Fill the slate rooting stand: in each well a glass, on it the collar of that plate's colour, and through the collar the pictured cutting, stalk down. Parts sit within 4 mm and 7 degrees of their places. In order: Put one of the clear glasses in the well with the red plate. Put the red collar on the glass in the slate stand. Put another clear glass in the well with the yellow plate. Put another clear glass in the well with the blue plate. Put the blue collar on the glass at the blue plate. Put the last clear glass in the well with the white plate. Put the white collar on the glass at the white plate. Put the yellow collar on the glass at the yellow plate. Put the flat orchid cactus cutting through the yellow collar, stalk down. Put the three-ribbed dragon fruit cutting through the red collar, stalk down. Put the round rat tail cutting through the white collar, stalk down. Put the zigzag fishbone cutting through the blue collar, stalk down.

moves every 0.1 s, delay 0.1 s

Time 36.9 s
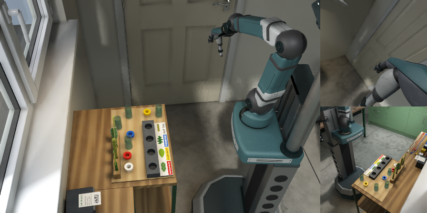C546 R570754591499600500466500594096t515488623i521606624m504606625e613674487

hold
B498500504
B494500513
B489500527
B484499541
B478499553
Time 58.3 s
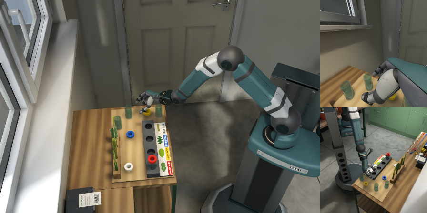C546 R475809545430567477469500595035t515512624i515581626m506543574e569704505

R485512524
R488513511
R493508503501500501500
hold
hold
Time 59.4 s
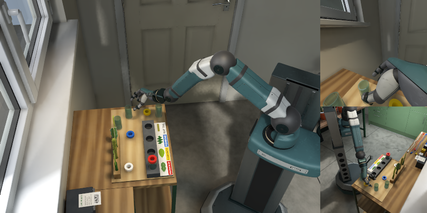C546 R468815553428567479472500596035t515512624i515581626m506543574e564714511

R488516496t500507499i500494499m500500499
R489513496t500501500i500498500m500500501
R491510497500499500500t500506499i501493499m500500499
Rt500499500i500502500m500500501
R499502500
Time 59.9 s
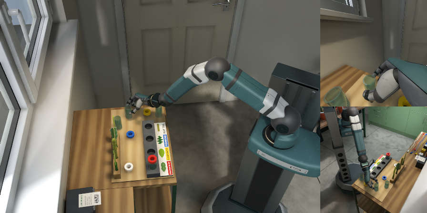C546 R462823551430567477469500595024t515519624i515573625m506543574e559722511

R500500500
hold
Rt500504500i500495500
Ri500490500
Ri500496500
Rt500503500i500496500
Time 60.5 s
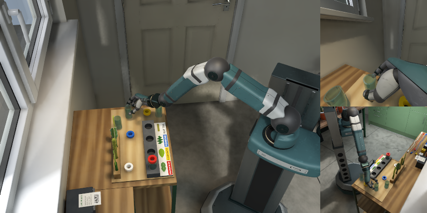C546 R462823551430567477469500595023t515520624i515573625m506543574e559722511

Rt500503500i500501500
hold
Rt500501500i500498500
Rt500504500i501492499m500500498
Rt500509499i501488498m500500497
Rt500510498m500500497
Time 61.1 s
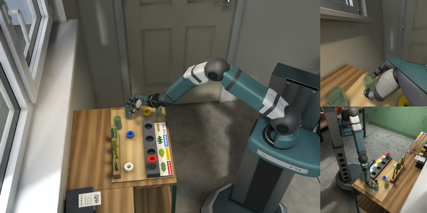C546 R462823551430567477469500595019t515522624i515569625m506543574e559722511

R501498500t501513497i501488497m500500497
R501488499m500500497
R502476497m500500497
R507472486500499500500m500500497
R512475474500497500500
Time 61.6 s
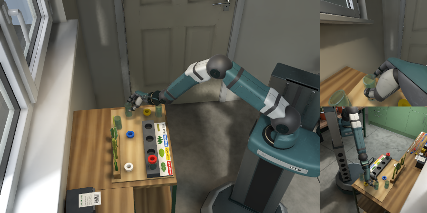C546 R462818551430567477469500595018t515523624i515569625m506543569e561718510

R518484462500496500500m500500497
R521493453500494500500
R523497450500494500500m500500497
R523498449500493500500
R524498448500493500500
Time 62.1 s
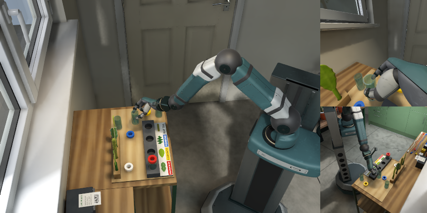C546 R474810528432567471461500592018t515523624i515568625m507543565e566705501

R524498447500492500500m500501498
R523498447500492500500
R522498448499492500500
R522498449499492500500
R520499453500492500500
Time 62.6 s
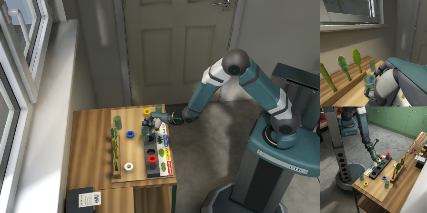C546 R487809502436567462448500586018t515523624i515568625m507544563e570696491

R514505465500494500500
R508510479500496500500
R503509490
hold
R500500498
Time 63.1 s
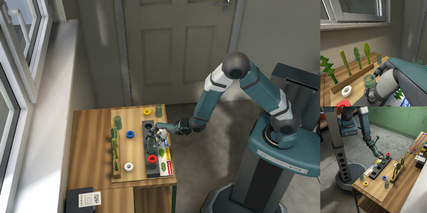C546 R492812489440567457441499581018t515523624i515568625m507544563e570696485

hold
R500501500
R500505500500500500500
R500510500
R500513500
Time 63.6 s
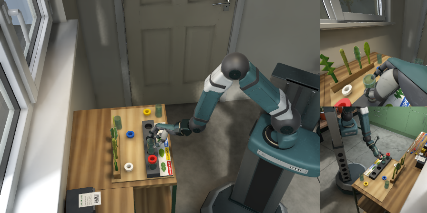C546 R493814489440567457441500581018t515523624i515568625m507544563e569697485

R500515500
R500515500
R500514500
R500509500
hold
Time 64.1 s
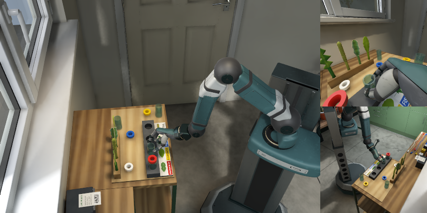C546 R492821489440567457441500581018t515523624i515568625m507544563e563703486

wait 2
R500501501t500509498i502491498
Rt500503500i501497500
Rt500499500i500501500
R501499500t500497500i499503500
R506491504500501500500t500495500i499505500
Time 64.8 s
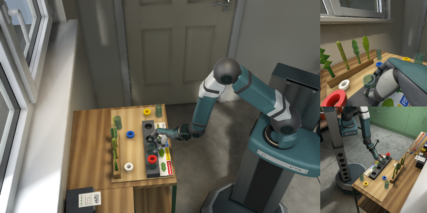C546 R492821489440567457441499581020t516522624i515569626m507544563e563703486

R511483509500502500500t500489500i500513500m500499505
R511477517500504500500t500492500i501510500m500498507
R506476525500506500500m500498508
R495480535500507500500i500501500m500500506
R485486542500508500500m500501505
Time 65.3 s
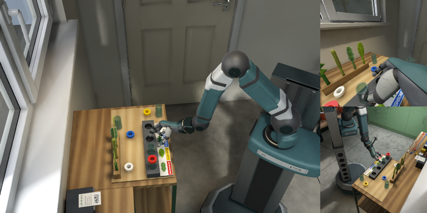C546 R496814494438567460445499584034t515513624i515581625m507543568e571696488

R476492543500507500500
R470497542500506500500
R464502539500505500500
R461504537500504501500
R460504536500504501500
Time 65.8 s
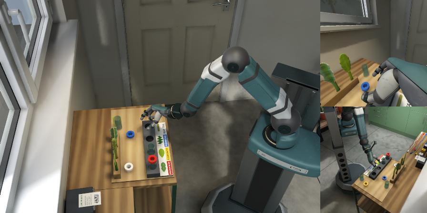C546 R482809517433567468457500590035t515512624i515581626m507543574e570698496

R461503536500504500500
R462503532
R465505527500502500500
R474509517500501501500
R483512506
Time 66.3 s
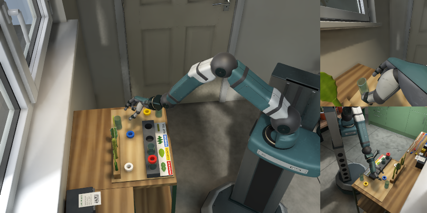C546 R461811534431567471461500592035t515512624i515581626m507543574e562710502

R492508500
R498503500
hold
hold
R495506498500499500500t499505500i500496500
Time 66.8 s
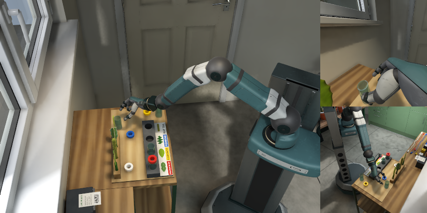C546 R456814536431566471461500592035t515512624i515581626m507543574e559716503

R490512496t500505500
R488515495500498500500t500504500
R488515495t500504500i500496500
R490514495500499500500t500501500i500499500
R492511496500499500500
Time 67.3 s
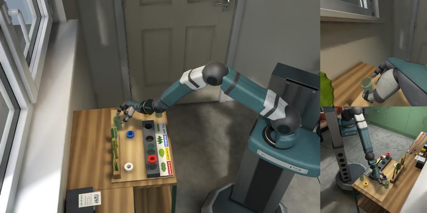C546 R452820534431566470460500591029t515516624i515577626m507543574e555722503

R496506498t500499500i500502500
Ri500501500
R500499500
hold
hold
hold
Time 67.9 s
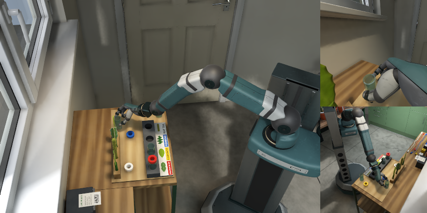C546 R450823533432566469459500591029t515517624i515577626m507543574e554725503

Rt500510500i500495500
hold
Rt500505500i500494500
Rt500504500i500494500
Rt500501500i500497500
Rt501506499i501494499m500500499
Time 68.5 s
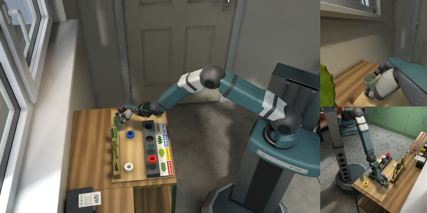C546 R450823533432566469459500591019t515523624i515572626m507543574e554725503

Rt501511498i501491498m500500497
Rt501512497i501489497
R500494500t501514497i501488497m500500497
R501485500m500500497
R505477497m500500497
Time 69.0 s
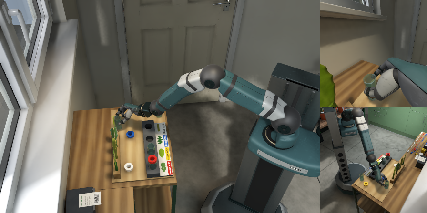C546 R450822533432566469459500591017t515525624i515570625m507543571e554724503

R513473492500499500500m500500497
R522477486
R532486480500499500500t501512497m500500497
R539493476500498500500
R541496474500498499500
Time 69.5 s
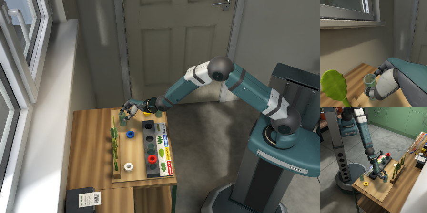C546 R459811528432566468458500591017t515525624i515570625m507543567e561711500

R541496474500498499500m500501498
R541496473500498500500
R540498474500498500500
R537499476500498500500
R529503480500498499500
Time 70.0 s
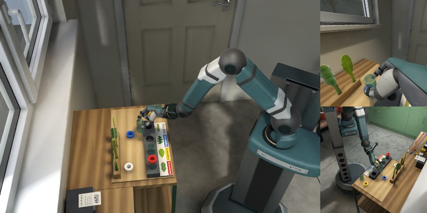C546 R481809514433566467455499589017t515525624i515570625m507544564e569699495

R518508487
R508509493
hold
hold
R500500499500500500500
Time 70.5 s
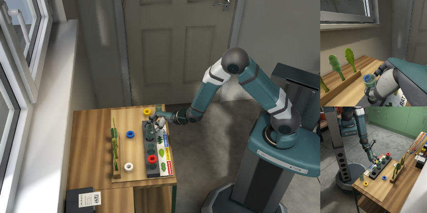C546 R490812509434567465453500588017t515525624i515570625m507544564e570697493

hold
R500504499500500501500
R501509499501499501500
R501513499501499501500
R500513499
